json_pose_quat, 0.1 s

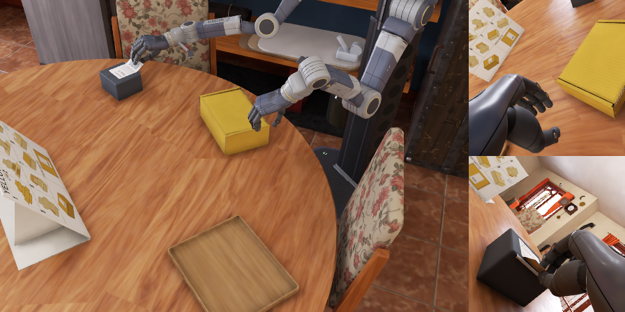R 747 -425 91, 69 -17 -70, 72 19 67, 0, tips 15 43 123, 21 58 125, 4 56 125, -12 53 122, -27 55 110. L 556 199 172, -5 -7 -100, -83 56 0, 32, tips 15 -24 124, 21 -70 125, 4 -70 125, -13 -71 122, -28 -73 109. Base. Camera 1171 1096 1038, -36 -64 -68, -88 48 2
{"right": {"position": [0.747, -0.425, 0.091], "rotation": [0.343, 0.612, 0.690, 0.178], "gripper": 0.000, "thumb": [0.015, 0.043, 0.123], "index": [0.021, 0.058, 0.125], "middle": [0.004, 0.056, 0.125], "ring": [-0.012, 0.053, 0.122], "little": [-0.027, 0.055, 0.110]}, "left": {"position": [0.556, 0.199, 0.172], "rotation": [0.040, 0.467, -0.883, 0.019], "gripper": 0.032, "thumb": [0.015, -0.024, 0.124], "index": [0.021, -0.070, 0.125], "middle": [0.004, -0.070, 0.125], "ring": [-0.013, -0.071, 0.122], "little": [-0.028, -0.073, 0.109]}, "base": [0.000, 0.000, 0.000]}

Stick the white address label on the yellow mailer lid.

{"right": {"position": [0.741, -0.425, 0.109], "rotation": [0.343, 0.612, 0.690, 0.179], "thumb": [0.015, 0.048, 0.121], "index": [0.020, 0.053, 0.123], "middle": [0.004, 0.054, 0.124], "little": [-0.027, 0.054, 0.110]}, "left": {"position": [0.555, 0.199, 0.173], "rotation": [0.040, 0.467, -0.883, 0.020], "ring": [-0.012, -0.070, 0.122]}}
